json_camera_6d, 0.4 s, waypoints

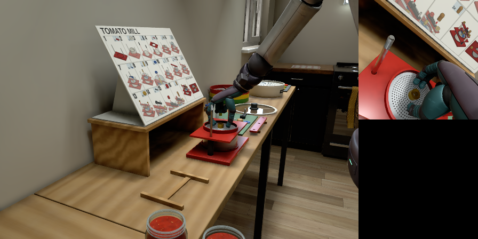R 144 11 996, -2 96 28, -89 -14 42, 37, tips 15 21 125, 24 73 125, 7 73 125, -10 40 66, -21 39 59. Base. Camera 395, 0 -96 -29
{"arm": {"position": [0.144, 0.011, 0.996], "rotation": [-0.447, 0.240, -0.862, -0.894, -0.141, 0.425], "gripper": 0.037, "thumb": [0.015, 0.021, 0.125], "index": [0.024, 0.073, 0.125], "middle": [0.007, 0.073, 0.125], "ring": [-0.010, 0.040, 0.066], "little": [-0.021, 0.039, 0.059]}, "base": [0.000, 0.000, 0.000]}

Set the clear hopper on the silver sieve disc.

{"arm": {"position": [0.144, -0.119, 0.958], "rotation": [-0.447, 0.240, -0.862, -0.895, -0.141, 0.424], "gripper": 0.038, "thumb": [0.015, 0.021, 0.125], "index": [0.024, 0.073, 0.125], "middle": [0.007, 0.073, 0.125], "ring": [-0.010, 0.040, 0.066], "little": [-0.021, 0.039, 0.059]}, "base": [0.000, 0.000, 0.000]}
